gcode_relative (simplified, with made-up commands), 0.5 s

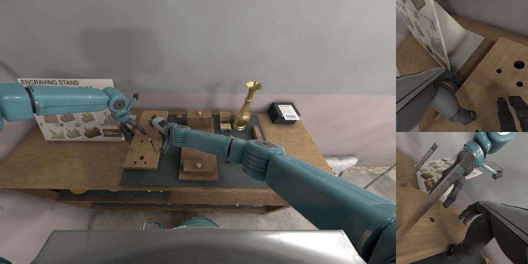R 549 200 57, 36 32 -87, 62 61 48, 66, tips 12 3 124, 24 84 126, 6 84 125. L 518 290 61, -8 -47 -88, -14 -87 48, 63, tips 15 -9 124, 24 -88 125, 7 -87 126. Base. Head 0 52. Camera 130 0 578, 61 0 -79, 0 -100 0

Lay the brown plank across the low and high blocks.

T1 G91 G1 X0.1 Y-3.2 Z10.0 A0.0 B0.0 C0.0 S47.7
T1 M100 (thumb) 1.6 5.1 -1.2
T2 G91 G1 X0.1 Y3.1 Z10.2 A0.0 B0.0 C0.0 S44.9
T2 M100 (index) -0.5 3.0 -0.3
T2 M100 (middle) -0.1 2.7 -0.7
